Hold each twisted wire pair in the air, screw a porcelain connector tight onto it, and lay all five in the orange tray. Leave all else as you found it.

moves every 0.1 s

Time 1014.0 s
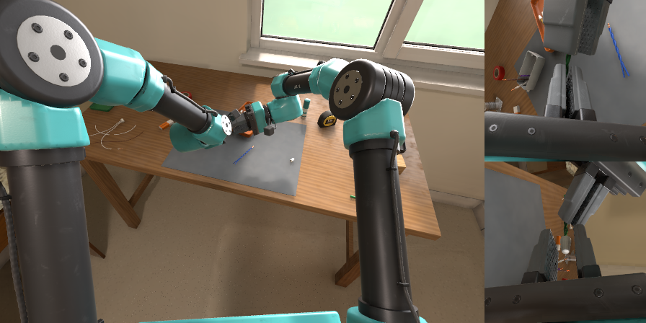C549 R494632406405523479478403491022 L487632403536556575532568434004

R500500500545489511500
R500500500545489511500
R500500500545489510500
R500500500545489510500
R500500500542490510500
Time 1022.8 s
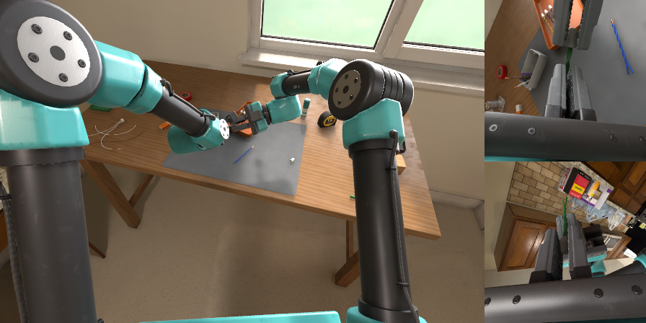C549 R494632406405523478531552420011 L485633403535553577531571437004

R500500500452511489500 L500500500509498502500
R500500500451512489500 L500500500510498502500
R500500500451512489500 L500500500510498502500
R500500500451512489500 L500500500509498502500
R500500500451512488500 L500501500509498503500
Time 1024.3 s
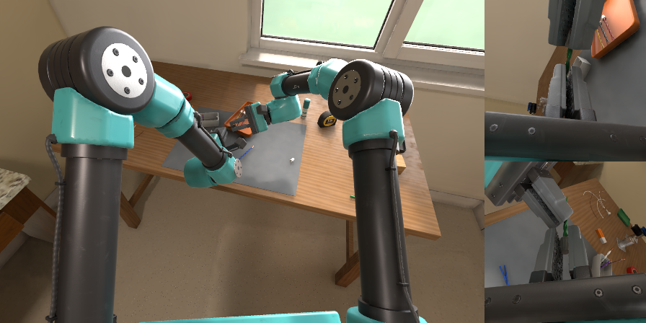C549 R494632406405523479469435570011 L485633402520508598526596487004

R500500500451512489500 L500501500510498502500
R500500500451511489500 L500501500510498502500
R500500500451511489500 L500501500509498502500
R500500500451512488500 L500500501509498502500
R500500500451512488500 L500500501509498502500
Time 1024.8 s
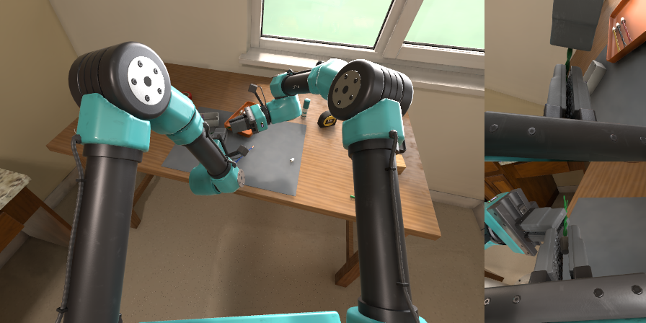C549 R493632406405523479484525596011 L485633402516491598522597505004

R499500500451512489500 L500500500509497502500
R499500500450512489500 L500501500510497502500
R500500500451512489500 L500500501510498502500
R500500500451512489500 L500500501509498502500
R500500500451512489500 L500500500509498502500
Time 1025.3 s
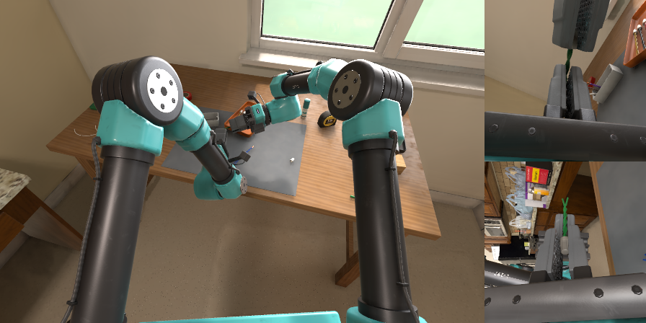C549 R493632406405522478514593535011 L485634402512474596518596524004

R500501500451512488500 L500501500509498502500
R500500500451511488500 L500500500510497503500
R500500500465508492500 L500500500507498502500
R500501500484504496500
hold
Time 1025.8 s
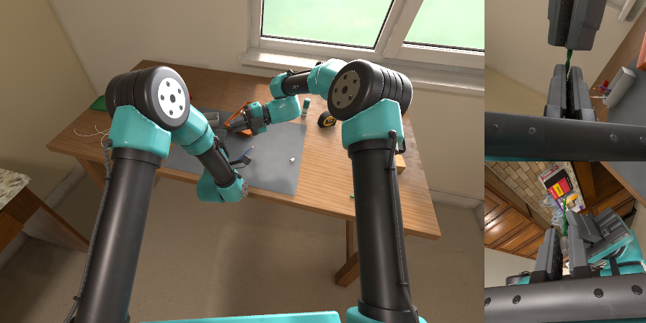C549 R493632406405523478528592473011 L485634402510464593514593535004

R500500500
L501500500500500500517
hold
L500500500
hold
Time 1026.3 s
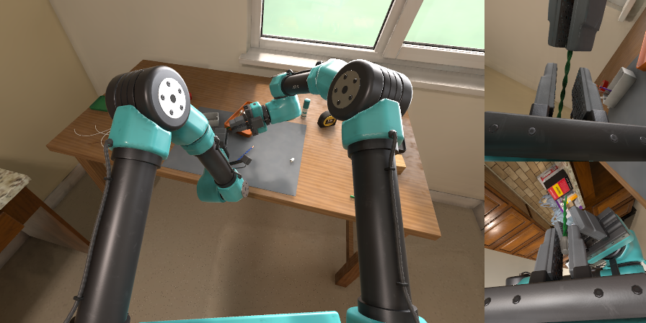C549 R493632406405523478529592473011 L485634402510464593514593535021

hold
R500500500513497503500 L499500500498501499500
R500500500533492508500 L498500500493502499500
R500500500545489511500 L497500499490503498500
R500500500549488512500 L497500499490503498500
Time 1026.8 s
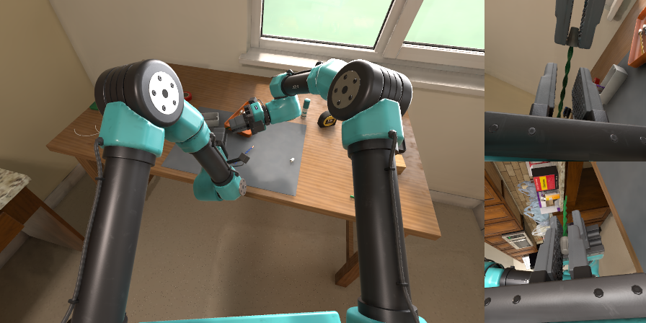C549 R493632406405523478517595525011 L484634402513473595517595524021

R500500500549488511500 L496501500490503498500
R500500500550488511500 L496501500489504498500
R500500500549488512500 L497501500489504498500
R500500500549488512500 L497500500489503498500
R500500500549488511500 L496500499489503498500
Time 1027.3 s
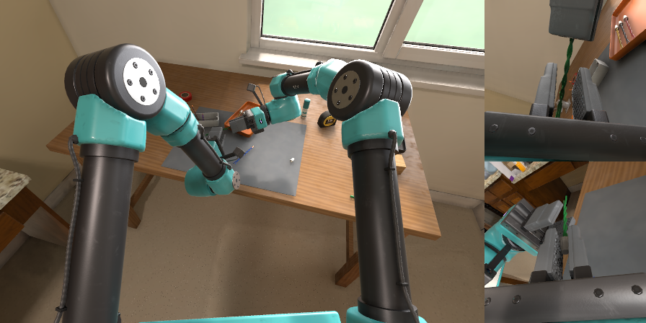C549 R493632406405523478487534593011 L482634402518492598522597504021

R500500500548488511500 L496500499490504498500
R500500500549488512500 L497500500490504497500
R500500500550488512500 L497501500489503497500
R500500500549488511500 L496501499489503498500
R500500500549488511500 L496501499490504498500
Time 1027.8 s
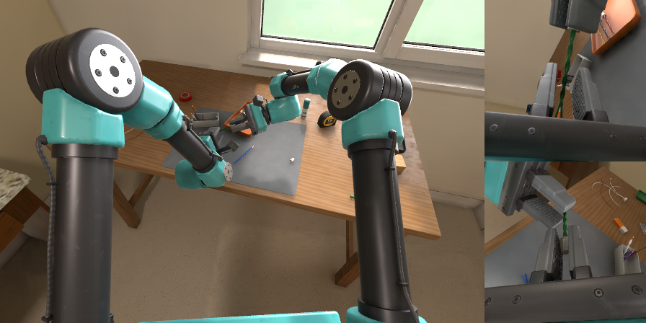C549 R493632406405523478468442575011 L480635402525511596526595483021

R500500500549488512500 L496501500490504498500
R500500500549488512500 L497501500489503497500
R500500500549488511500 L497500499489503497500
R500500500549488511500 L497500499490504498500
R500500500549488512500 L496501500490504498500
